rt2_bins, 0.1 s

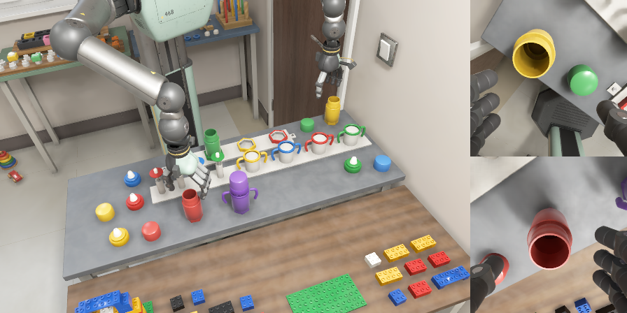R 593 -328 138, 0 -1 -100, 74 67 -1, 84, tips 0 -52 146, 23 50 147, 0 50 147, -23 50 147. L 535 336 165, -1 -1 -100, 24 -97 0, 91, tips 0 55 145, 23 -54 146, 0 -54 147, -23 -54 146. Base. Camera 1294 -616 933, -61 41 -68, 61 79 -7

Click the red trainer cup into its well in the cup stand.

0 128 128 128 128 128 128 68 128 128 128 128 128 128 128 128 128 128 128 128 133 133 123 128 128 129 71 128 128 128 128 128 128 128 128 128 128 128 128 128 128 128
